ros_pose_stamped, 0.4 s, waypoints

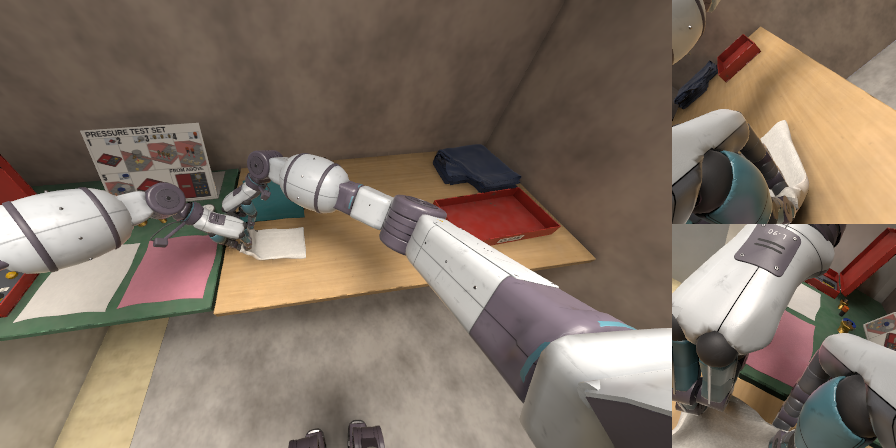R 701 248 75, -8 2 -100, 0 100 2, 0, tips 22 44 154, 25 65 155, 9 56 79. L 611 255 73, 9 -2 -100, 0 100 -2, 0, tips 21 -56 152, 23 -78 154, 9 -55 79. Base. Camera 155 -8 698, 64 -7 -77, -12 -99 0
right_pose: {position: {x: 0.7008, y: 0.2482, z: 0.0748}, orientation: {x: 0.001, y: -0.999, z: -0.009, w: 0.042}}
right_gripper: {position: 0.0000}
right_thumb: {thumb_x: 0.0215, thumb_y: 0.0436, thumb_z: 0.1537}
right_index: {index_x: 0.0252, index_y: 0.0647, index_z: 0.1552}
right_middle: {middle_x: 0.0089, middle_y: 0.0558, middle_z: 0.0788}
left_pose: {position: {x: 0.6112, y: 0.2547, z: 0.0731}, orientation: {x: -0.001, y: 0.999, z: -0.010, w: 0.045}}
left_gripper: {position: 0.0000}
left_thumb: {thumb_x: 0.0212, thumb_y: -0.0563, thumb_z: 0.1516}
left_index: {index_x: 0.0234, index_y: -0.0781, index_z: 0.1542}
left_middle: {middle_x: 0.0092, middle_y: -0.0553, middle_z: 0.0789}
base: {forward: 0.0000, left: 0.0000, turn_left: 0.000}

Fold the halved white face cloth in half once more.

right_pose: {position: {x: 0.6996, y: 0.2227, z: 0.0878}, orientation: {x: 0.002, y: -0.999, z: -0.020, w: 0.044}}
right_thumb: {thumb_x: 0.0248, thumb_y: 0.0778, thumb_z: 0.1398}
right_index: {index_x: 0.0314, index_y: 0.0318, index_z: 0.1389}
right_middle: {middle_x: 0.0089, middle_y: 0.0558, middle_z: 0.0787}
left_pose: {position: {x: 0.6093, y: 0.2287, z: 0.0853}, orientation: {x: -0.001, y: 0.999, z: 0.001, w: 0.047}}
left_thumb: {thumb_x: 0.0251, thumb_y: -0.0815, thumb_z: 0.1396}
left_index: {index_x: 0.0283, index_y: -0.0498, index_z: 0.1431}
left_middle: {middle_x: 0.0091, middle_y: -0.0551, middle_z: 0.0787}
base: {forward: 0.0001, left: -0.0001, turn_left: 0.000}
